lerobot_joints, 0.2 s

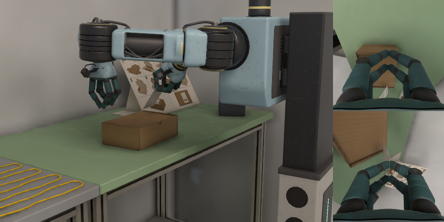R joints 88 27 -93 131 42 -117 98, 442 -100 179, 71 -31 -63, 68 7 73, 0, tips 19 -4 129, 19 7 130, -19 5 130, -19 -6 130. L joints 94 37 -90 91 96 -87 -125, 508 125 148, 0 -9 -100, 100 1 0, 0, tips 19 8 130, 19 -6 130, -19 -8 130, -19 5 130. Torso joints 733. Base. Camera -430 1225 417, 53 -82 -20, -84 -54 0
{"right_j1.pos": 88.4, "right_j2.pos": 26.8, "right_j3.pos": -93.5, "right_j4.pos": 130.7, "right_j5.pos": 42.5, "right_j6.pos": -116.5, "right_j7.pos": 98.2, "right_grip.pos": 0, "right_thumb_x.pos": 18.7, "right_thumb_y.pos": -4.3, "right_thumb_z.pos": 128.9, "right_index_x.pos": 18.6, "right_index_y.pos": 7.0, "right_index_z.pos": 130.3, "right_middle_x.pos": -18.6, "right_middle_y.pos": 5.2, "right_middle_z.pos": 129.5, "right_ring_x.pos": -18.6, "right_ring_y.pos": -6.0, "right_ring_z.pos": 129.8, "left_j1.pos": 93.8, "left_j2.pos": 36.7, "left_j3.pos": -90.2, "left_j4.pos": 91.3, "left_j5.pos": 96.1, "left_j6.pos": -87.5, "left_j7.pos": -124.8, "left_grip.pos": 0, "left_thumb_x.pos": 18.7, "left_thumb_y.pos": 7.6, "left_thumb_z.pos": 130.1, "left_index_x.pos": 18.6, "left_index_y.pos": -5.8, "left_index_z.pos": 130.5, "left_middle_x.pos": -18.6, "left_middle_y.pos": -7.7, "left_middle_z.pos": 130.2, "left_ring_x.pos": -18.6, "left_ring_y.pos": 5.4, "left_ring_z.pos": 130.4, "t1.pos": 733.1, "forward.pos": 0.0, "left.pos": 0.0, "turn_left.pos": 0.0}

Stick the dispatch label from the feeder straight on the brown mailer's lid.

{"right_j1.pos": 93.6, "right_j2.pos": 11.4, "right_j3.pos": -103.9, "right_j4.pos": 122.3, "right_j5.pos": 41.9, "right_j6.pos": -116.8, "right_j7.pos": 113.9, "right_grip.pos": 0, "right_thumb_x.pos": 18.6, "right_thumb_y.pos": 4.1, "right_thumb_z.pos": 124.6, "right_index_x.pos": 18.6, "right_index_y.pos": -9.6, "right_index_z.pos": 121.7, "right_middle_x.pos": -18.6, "right_middle_y.pos": -11.2, "right_middle_z.pos": 120.2, "right_ring_x.pos": -18.6, "right_ring_y.pos": 9.1, "right_ring_z.pos": 121.8, "left_j1.pos": 94.6, "left_j2.pos": 36.7, "left_j3.pos": -91.1, "left_j4.pos": 91.4, "left_j5.pos": 96.8, "left_j6.pos": -87.0, "left_j7.pos": -124.9, "left_grip.pos": 0, "left_thumb_x.pos": 18.7, "left_thumb_y.pos": 5.7, "left_thumb_z.pos": 129.6, "left_index_x.pos": 18.6, "left_index_y.pos": -2.7, "left_index_z.pos": 129.0, "left_middle_x.pos": -18.6, "left_middle_y.pos": -3.9, "left_middle_z.pos": 129.0, "left_ring_x.pos": -18.6, "left_ring_y.pos": 1.3, "left_ring_z.pos": 129.1, "t1.pos": 732.2, "forward.pos": 0.0, "left.pos": 0.0, "turn_left.pos": 0.0}
